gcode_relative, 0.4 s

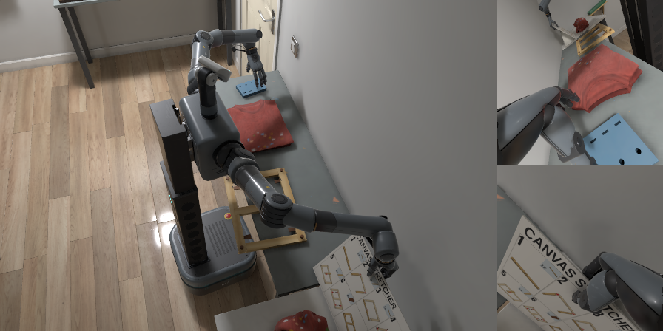R 391 -720 236, -40 -7 -92, 92 -5 -39, 0, tips 17 37 123, 24 51 123, 6 50 124, -13 50 121. L 471 528 108, 1 0 -100, -8 100 0, 96, tips 17 20 118, 30 -113 119, 6 -114 121, -19 -114 117. Base. Camera -245 -1053 1575, 25 56 -79, 92 -39 2

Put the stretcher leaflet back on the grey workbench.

T1 G91 G1 X28.2 Y36.1 Z-0.1 A-0.2 B0.3 C-1.6 S0.0
T2 G91 G1 X12.2 Y-78.0 Z9.5
